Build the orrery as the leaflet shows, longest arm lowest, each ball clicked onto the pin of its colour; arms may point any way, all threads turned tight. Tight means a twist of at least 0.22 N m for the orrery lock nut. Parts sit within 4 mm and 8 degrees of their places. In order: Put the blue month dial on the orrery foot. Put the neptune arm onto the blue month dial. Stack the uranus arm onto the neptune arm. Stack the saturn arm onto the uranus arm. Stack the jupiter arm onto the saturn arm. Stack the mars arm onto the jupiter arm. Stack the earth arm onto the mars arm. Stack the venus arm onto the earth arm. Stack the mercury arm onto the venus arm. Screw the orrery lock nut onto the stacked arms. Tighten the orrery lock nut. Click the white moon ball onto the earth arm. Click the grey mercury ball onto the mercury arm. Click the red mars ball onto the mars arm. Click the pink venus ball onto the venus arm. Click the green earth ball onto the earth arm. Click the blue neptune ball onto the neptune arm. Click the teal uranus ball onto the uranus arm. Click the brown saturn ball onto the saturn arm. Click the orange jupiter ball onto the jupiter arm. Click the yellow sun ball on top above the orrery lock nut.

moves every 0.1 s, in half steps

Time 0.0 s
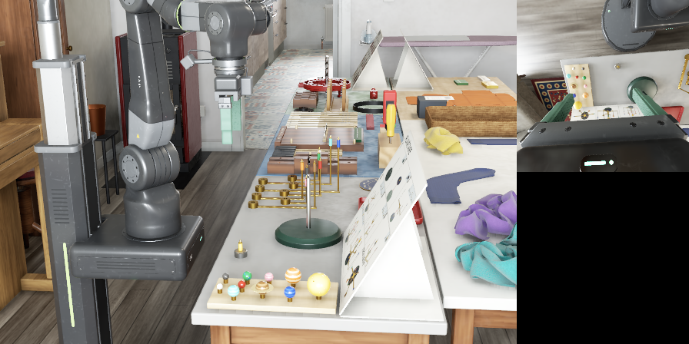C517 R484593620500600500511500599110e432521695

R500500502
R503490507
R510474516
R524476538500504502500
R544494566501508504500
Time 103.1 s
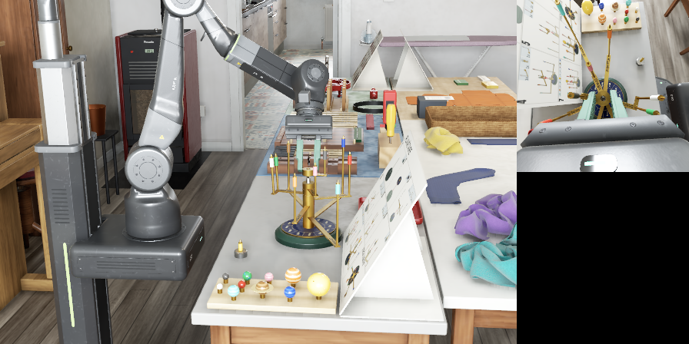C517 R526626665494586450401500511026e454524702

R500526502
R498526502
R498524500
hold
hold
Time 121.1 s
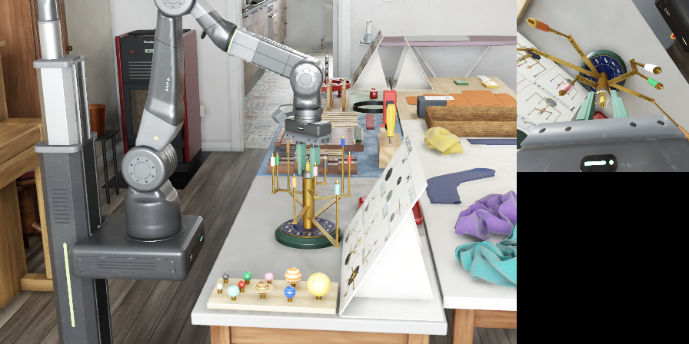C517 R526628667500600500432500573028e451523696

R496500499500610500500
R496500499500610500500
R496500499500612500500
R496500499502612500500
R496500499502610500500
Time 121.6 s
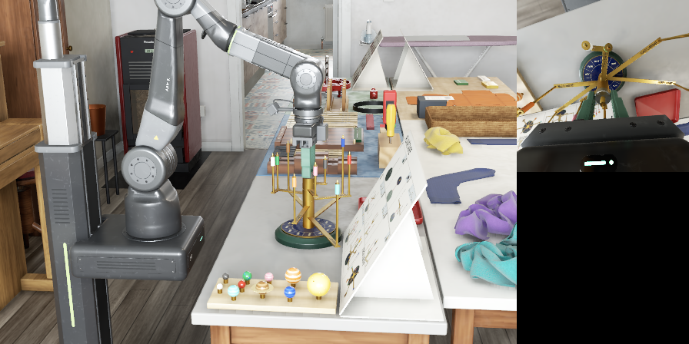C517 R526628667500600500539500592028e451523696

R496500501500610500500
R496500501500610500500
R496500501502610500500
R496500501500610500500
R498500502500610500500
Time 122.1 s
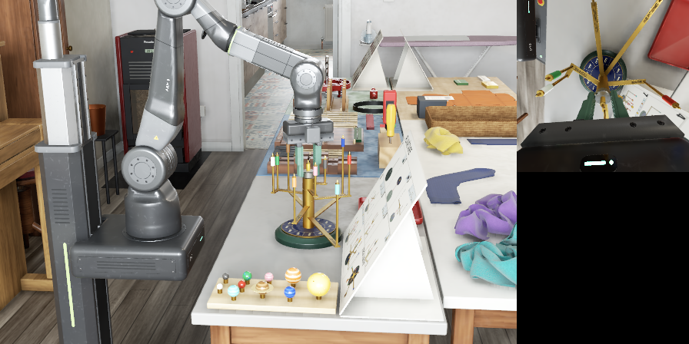C517 R526628667500600500599500513028e452523696

R498500502500610500500
R498500502500610500500
R498500502500610498500
R498500502500610498500
R498500500500610500500
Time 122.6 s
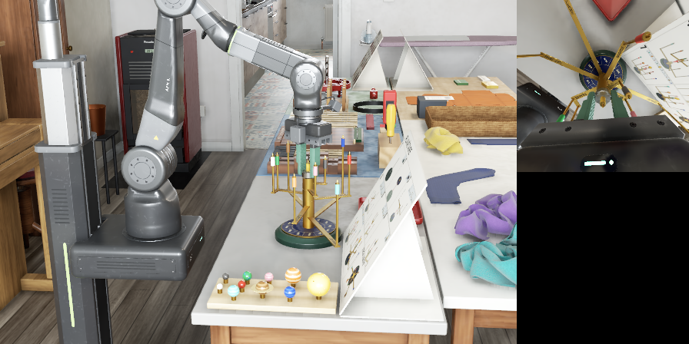C517 R526629667500600500561500421028e452523696

R498500500500610500500
R498500500500604500500
R498500500500564500500
R498500500500522500500
hold
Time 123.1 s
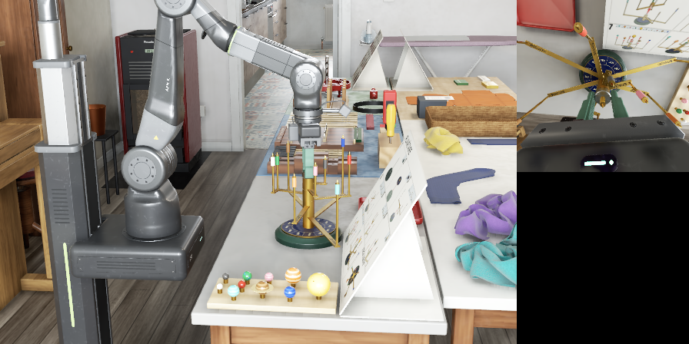C517 R526629667500600500506500400028e452523696

hold
R498500500500500500510
R498500500500500500505
hold
hold
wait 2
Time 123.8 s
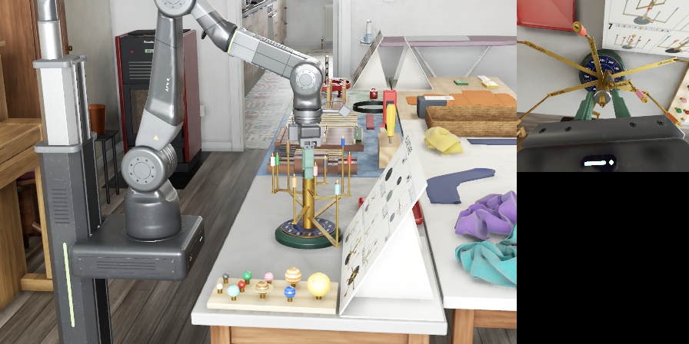C517 R526629667500600500506500400033e452523696

R500498502500492500500
R500498502500454500500
R498500500500414500500
R498500500500394500500
R498498500500390500500
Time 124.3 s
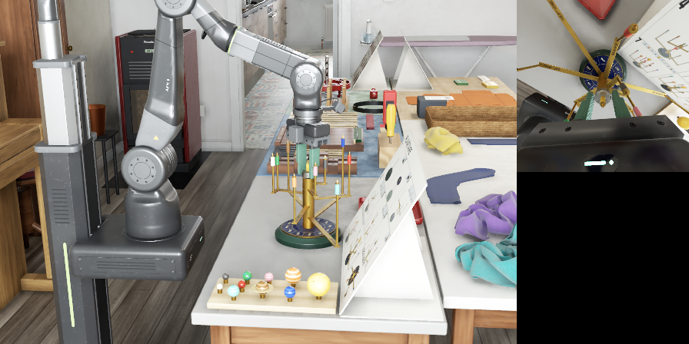C517 R526629667500600500557500418033e452523696

R500498502500390498500
R500498502500390498500
R498500500500390500500
R498500500500390500500
R500500500500390500500
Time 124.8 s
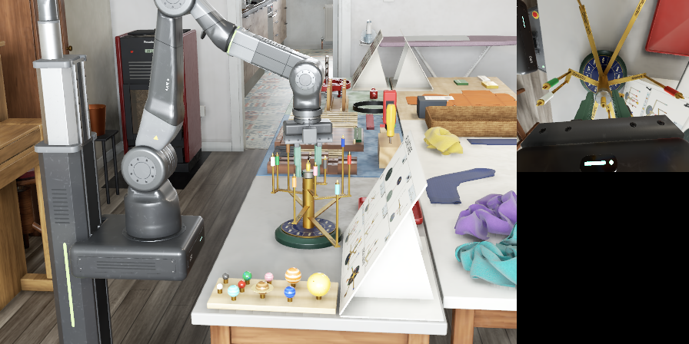C517 R526629667500600500598500518033e451523696

R500498500500390500500
R498498500500390500500
R498500500500390500500
R498500502500390500500
R500498502500390500500
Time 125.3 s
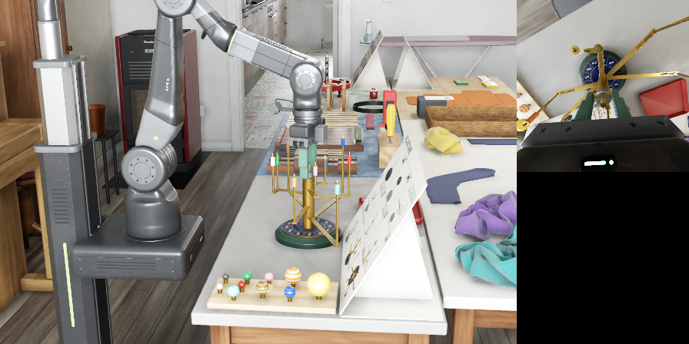C517 R526629667500600500534500594033e452523696

R500498500500390500500
R498500500498390500500
R498500500498390500500
R498498502500390500500
R500498500500390500500
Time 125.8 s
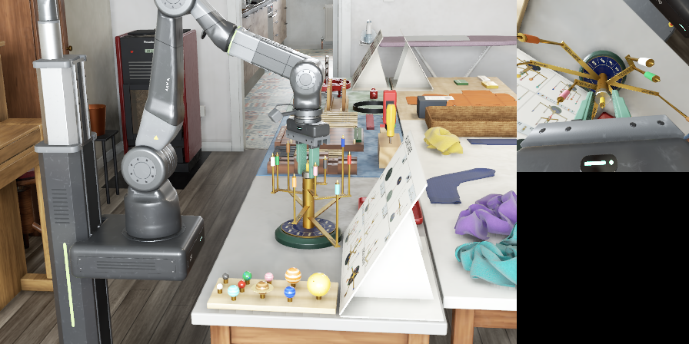C517 R526629667500600500436500577033e452523696

R500500500500390500500
R498500500500390500500
R498500500500392500500
R498498502500392500500
R500498502500390500500
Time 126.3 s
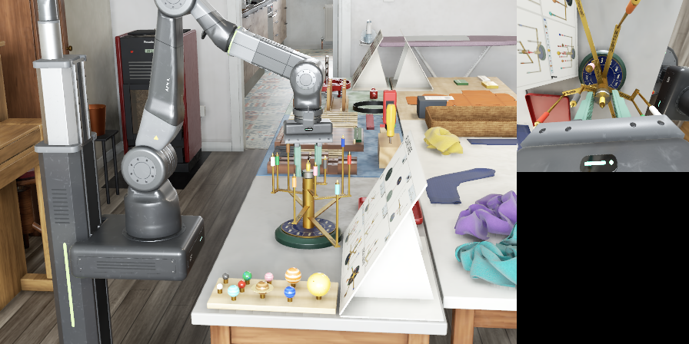C517 R526629667500600500401500484033e452523696

R500498500500390500500
R498500500500390500500
R498500500500390500500
R498500500500398500500
R500498500500436498500
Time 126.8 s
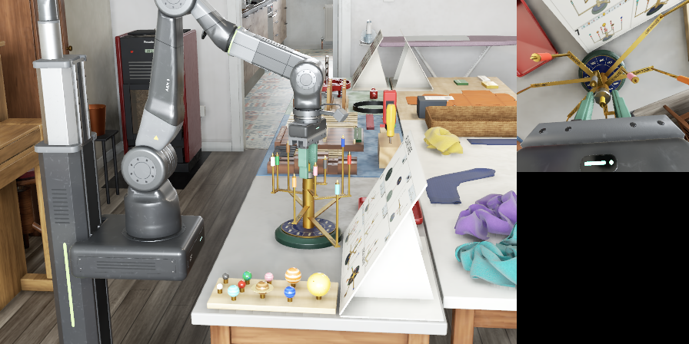C517 R526629667500600500457500410033e452523696

hold
R498500502500496500500
R498500502500500500481
hold
hold
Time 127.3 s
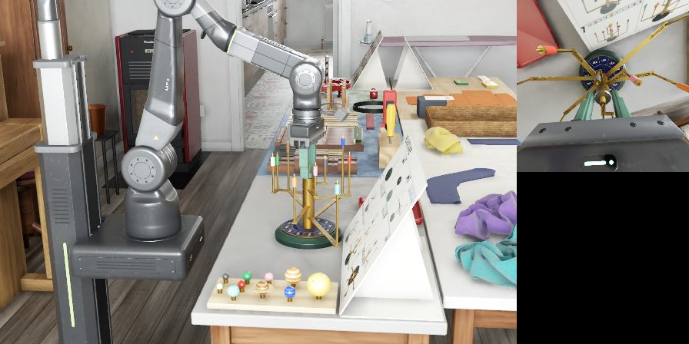C517 R526629667500600500461500408033e451523696

hold
hold
hold
R498498500500508500500
R498498500500546500500
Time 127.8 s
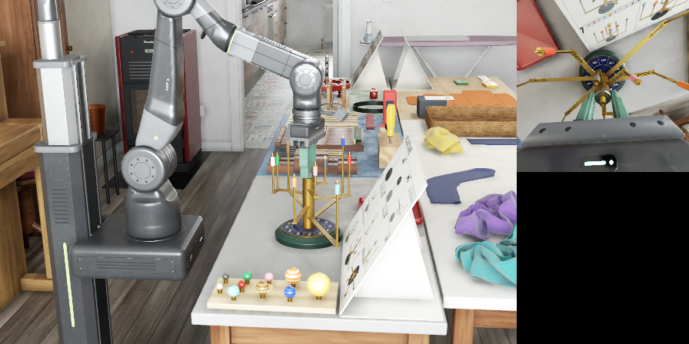C517 R526629667500600500455500411029e451523696

R498500500500586500500
R498500500500606500500
R498500500500610500500
R498500500500610500500
R498500500500610500500
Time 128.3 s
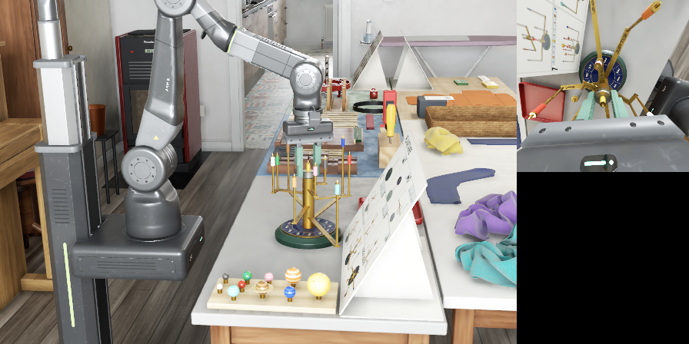C517 R526629667500600500401500489029e451523696

R498500500500610500500
R498500500500610500500
R496500499500610500500
R496500499500610500500
R496500499500612500500
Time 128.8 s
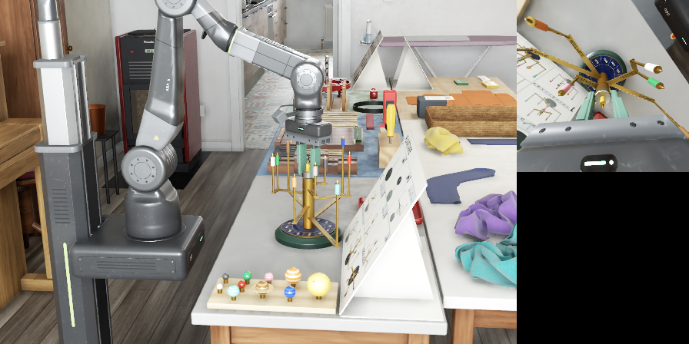C517 R526629667500600500440500580029e452523696

R496500499500612500500
R496500499500610500500
R496500499500610500500
R496500499500610500500
R496500501500610500500
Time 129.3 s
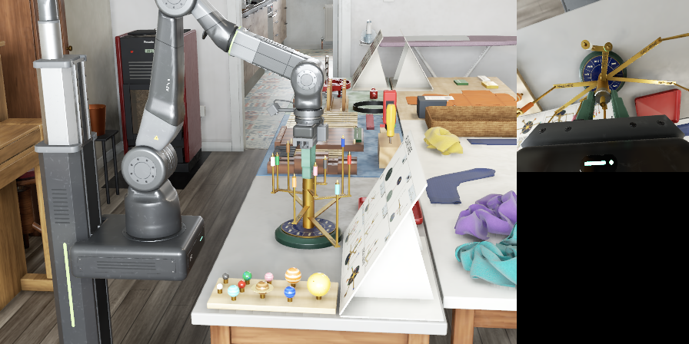C517 R526629667500600500539500592029e452524696

R496500501500610500500
R496500501500610500500
R496500501500610500500
R496500501500610500500
R496500501500610500500
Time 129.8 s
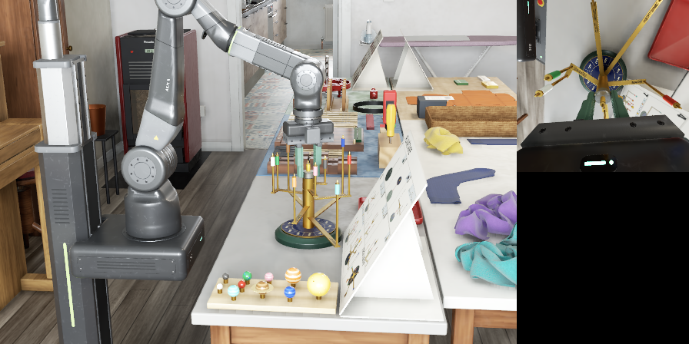C517 R526629667500600500599500513029e452523696

R498500502500610500500
R498500502500610500500
R498500502500610500500
R498500502500612500500
R498500502500612500500
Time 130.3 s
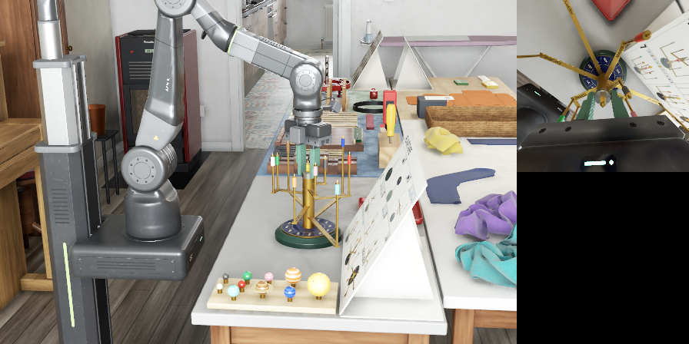C517 R526629667500600500561500420029e452523696

R498500502500610500500
R498500502500602500500
R498500500500564500500
hold
hold
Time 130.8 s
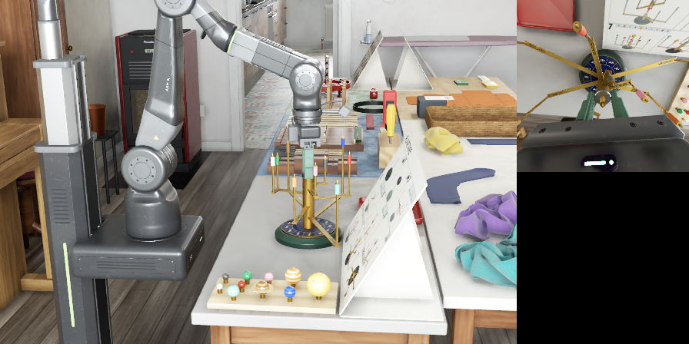C517 R526629667500600500506500400029e452523696

hold
R500500500500500500510
R500500500500500500505
hold
hold
R498498502
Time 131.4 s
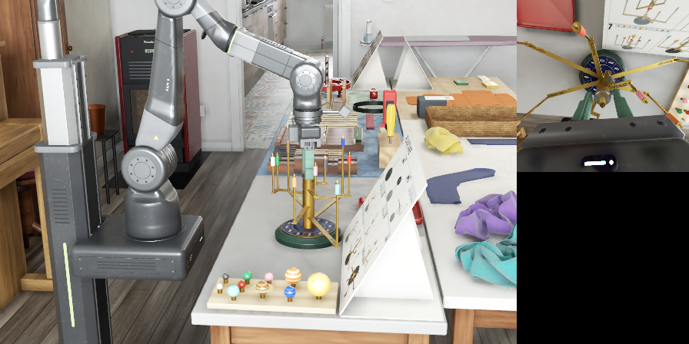C517 R526629667500600500506500400034e452523696

hold
R498498500500476500500
R500500500500432500500
R500500500500400500500
R498500502500390500500
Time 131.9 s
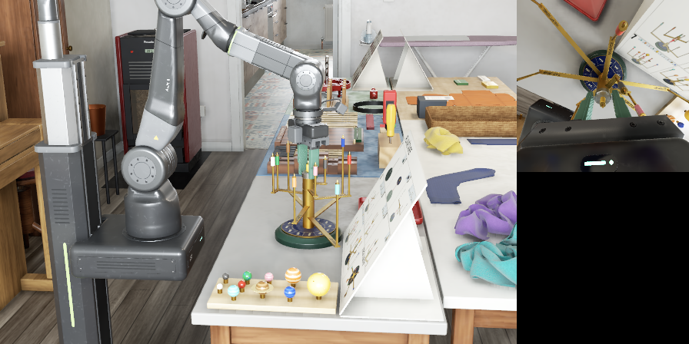C517 R526629667500600500557500418034e452523696

R498498500500390500500
R498498500500390500500
R500500500500390500500
R500500502500390500500
R498498502500390500500
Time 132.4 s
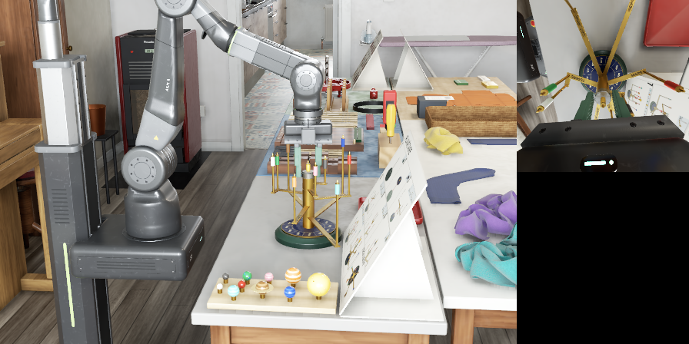C517 R526629667500600500600500507034e452523696

R498498500500390500500
R498500500500390500500
R500500500500390500500
R500498500500390500500
R498498500500390500500
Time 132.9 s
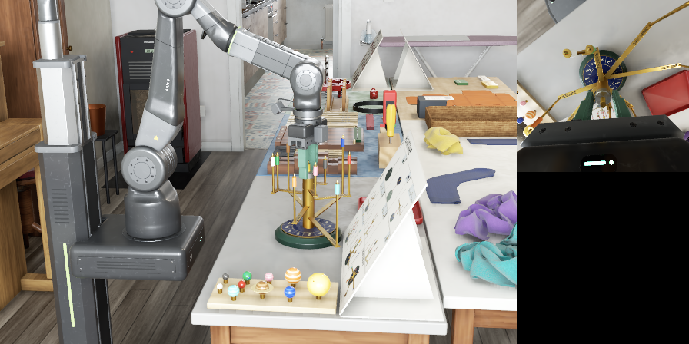C517 R526629667500600500544500590034e452523696

R498500500500390500500
R498500502500390500500
R500500502500390500500
R500498500500390500500
R498498500500390500500
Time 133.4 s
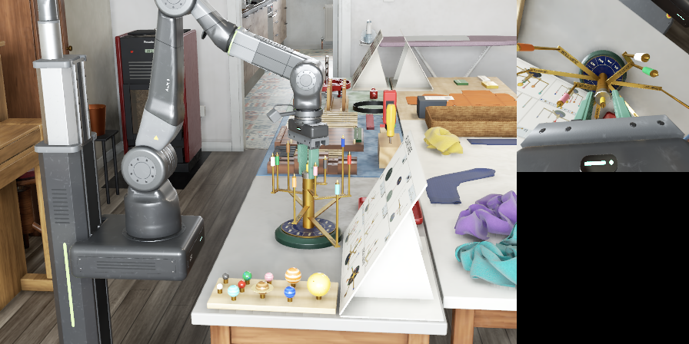C517 R526629667500600500445500583034e452523696

R498500500500390500500
R498500500500390500500
R500498500500390500500
R500498502500390500500
R498500502500390500500
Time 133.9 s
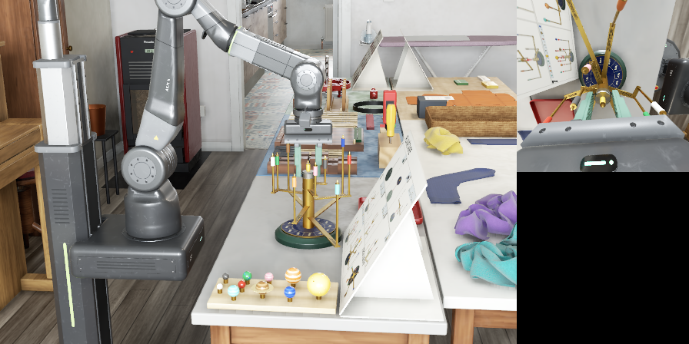C517 R526629667499600500400499494034e452524696

R498500500500390498500
R498498500500390498500
R498498500500390500500
R500500502500390500500
R500500500500416500500
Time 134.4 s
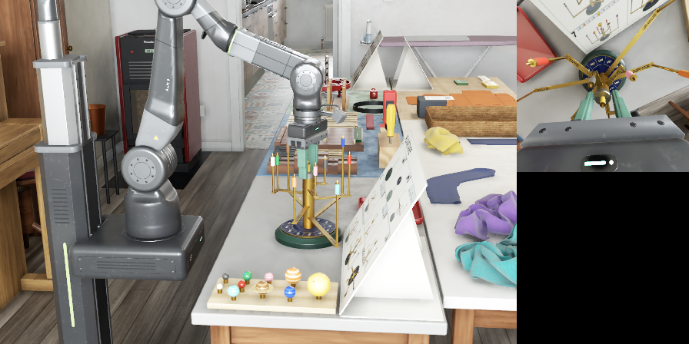C517 R526629667500600500452500412034e452523696

R498500500500460500500
hold
hold
R500498500500500500481
hold
hold
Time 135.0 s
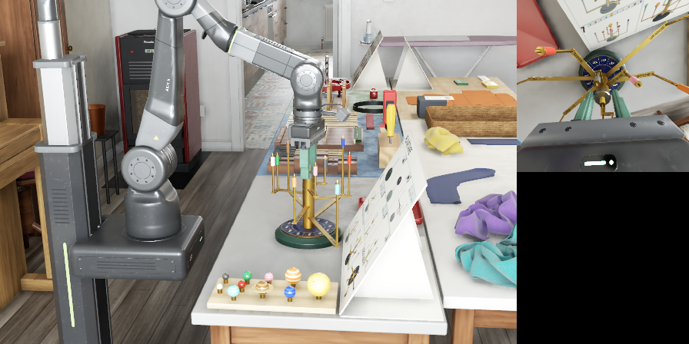C517 R526629667500600500462500408034e452524696

R498500502
hold
hold
R498500500500526500500
R498500500500570500500
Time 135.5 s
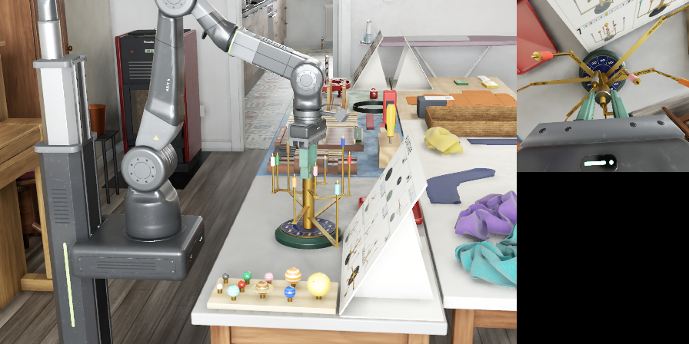C517 R526629667500600500448500415029e452524696

R498500500498600500500
R498500500498608500500
R498500500500610500500
R498500500500610500500
R498500500500610500500
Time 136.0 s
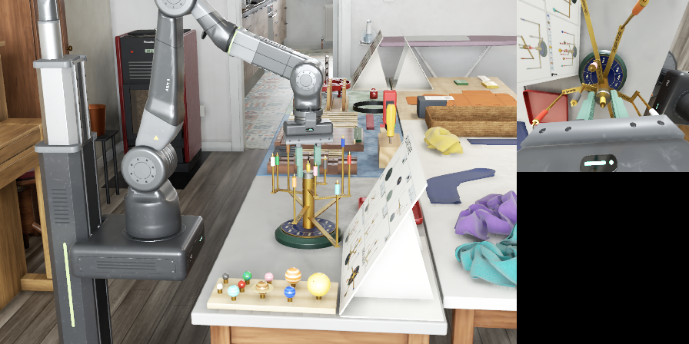C517 R526629667500600500400500500029e452523696

R498500500500610500500
R498500500500610500500
R498500500500610500500
R498500500500610500500
R498500500500610500500
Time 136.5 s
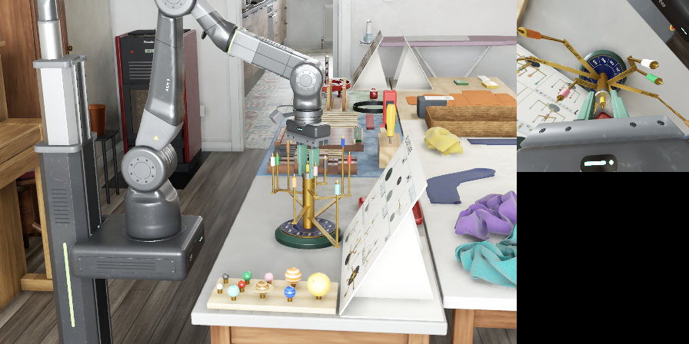C517 R526629667500600500449500586029e452523696

R498500500500610500500
R498500500500610500500
R498500500500610500500
R498500500500610500500
R498500500500610500500
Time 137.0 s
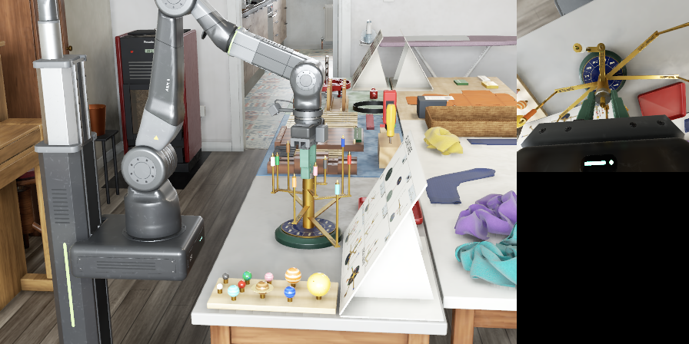C517 R526629667500600500548500587029e452523696

R498500500500612500500
R498500500500612500500
R498500500500610500500
R498500500500610500500
R498500500500610500500
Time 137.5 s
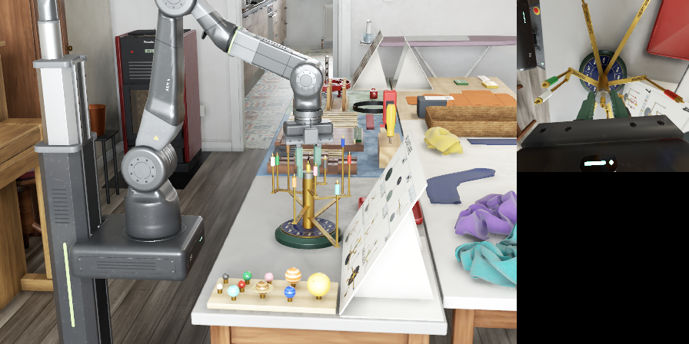C517 R526629667500600500600500502029e452524696

R498500500500610500500
R498500500500610500500
R498500500500610500500
R498500500500610500500
R498500500500610500500
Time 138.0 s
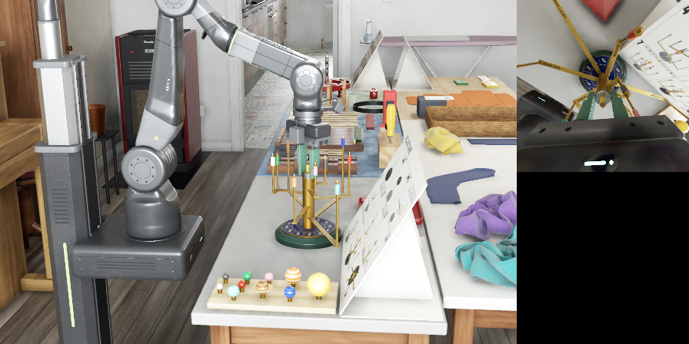C517 R526629667500600500552500415029e452524696

R498500500500610500500
R498500500500586500500
R498500500500542500500
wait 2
R498500500500500500510
R498500500500500500505
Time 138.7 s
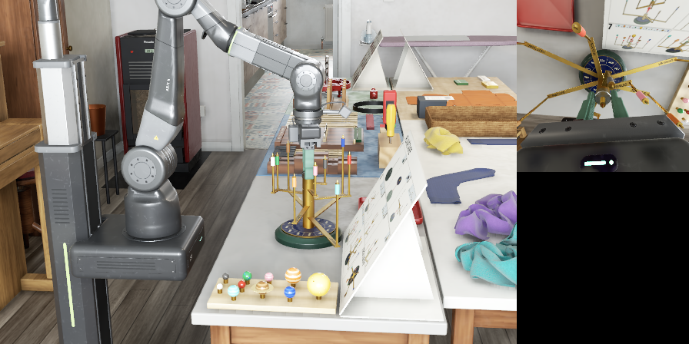C517 R526629667500600500505500400029e452524696

hold
hold
R498500500500492500500
R498498502500456500500
R498498502500416500500
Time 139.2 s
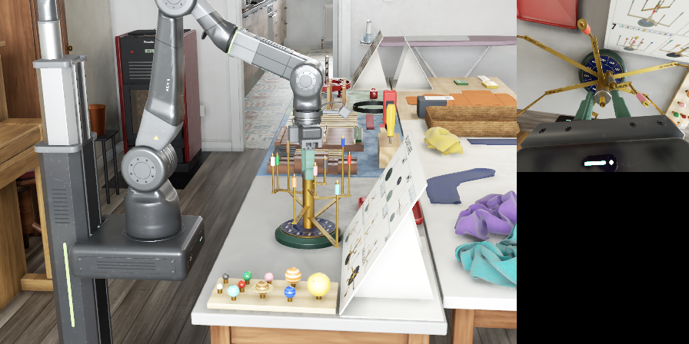C517 R526629667500600500512500401034e452524696

R500498500500398500500
R500500500500396500500
R500500500500396500500
R498500502500396500500
R498498502500396500500
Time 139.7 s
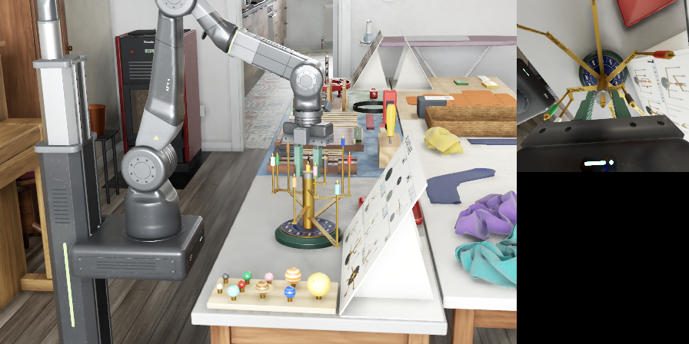C517 R526629667500600500592500461034e452524696

R498498500500396500500
R500498500500396500500
R500500500502396500500
R498500500502396500500
R498500500500396500500
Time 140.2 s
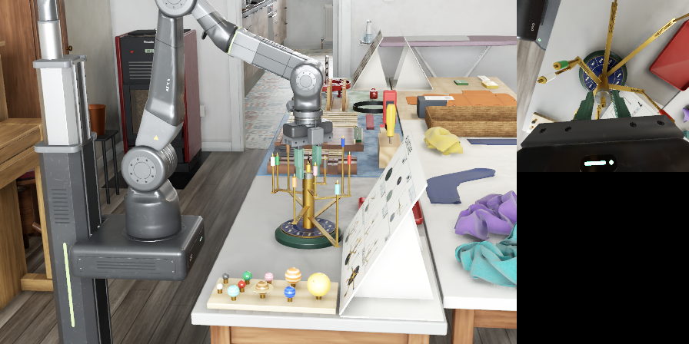C517 R526629667500600500588500547034e452524696

R498498502500394500500
R500498502500394500500
R500498500500396500500
R498500500500404500500
R498500500500440500500
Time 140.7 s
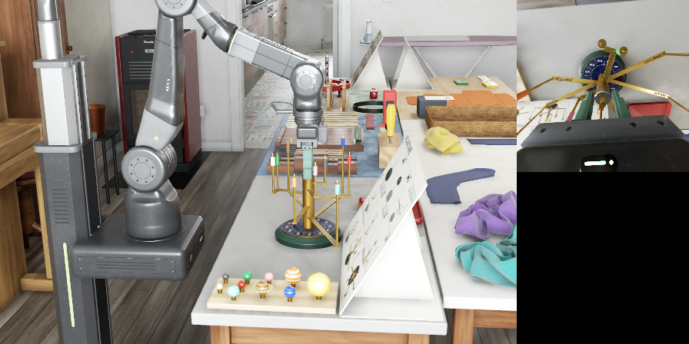C517 R526629667500600500502500600034e452524696

R498500500500478500500
hold
R500498502500500500481
R500498502
hold
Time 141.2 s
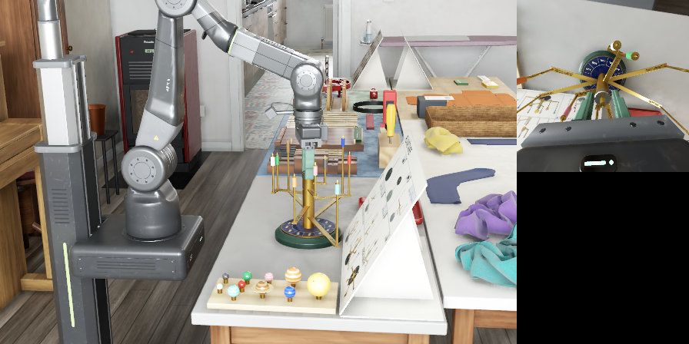C517 R526629667499600500492500600032e452524696

R498500500
R498500500500508498500
R498500500500544500500
R498500500500584500500
R498500500500602500500
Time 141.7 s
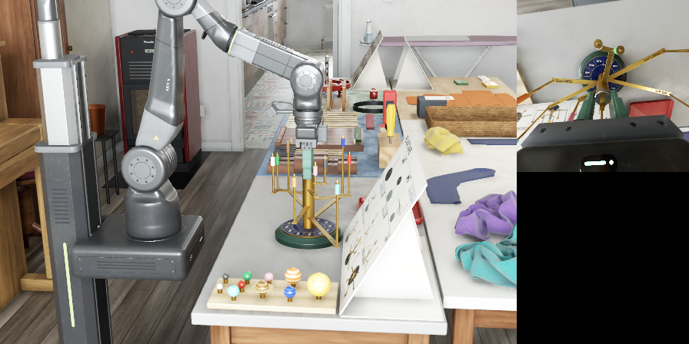C517 R526629667500600500524500597029e452524696

R498500500500604500500
R498500500500604500500
R498500500500606500500
R498500500500606500500
R498500500500602500500
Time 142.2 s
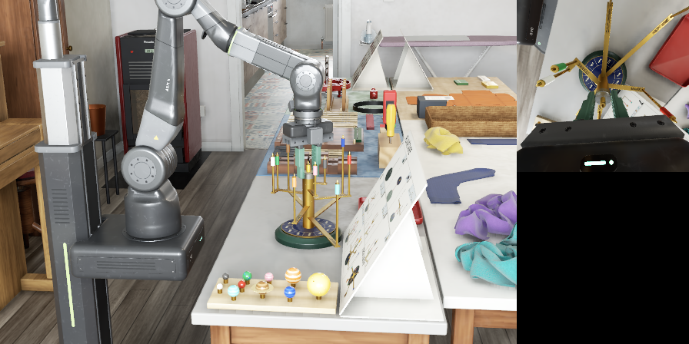C517 R526629667500600500591500542029e452524696

R498500500500586500500
R498500500500568500500
R498500500500560500500
R498500500500560500500
R496500499500560500500
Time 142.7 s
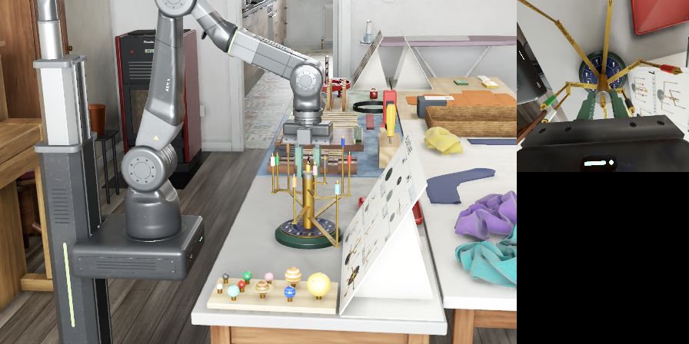C517 R526629667500600500594500466029e452524696

R496500499500560500500
R496500499500560500500
R496500499500560500500
R496500499500560500500
R496500499500560500500
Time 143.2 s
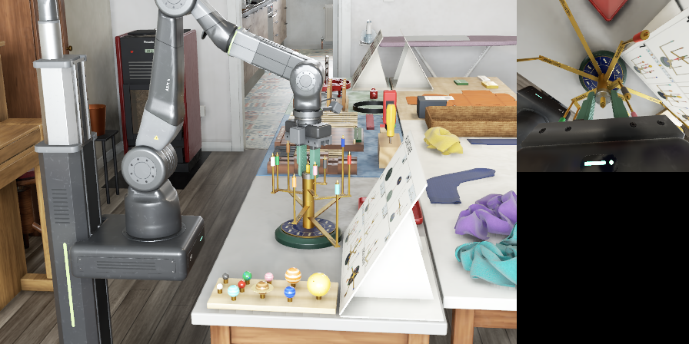C517 R526629667500600500562500422029e452523696

R496500499500560500500
R496500499500562500500
R496500499500562500500
R496500499500558502500
R496500499500536502500
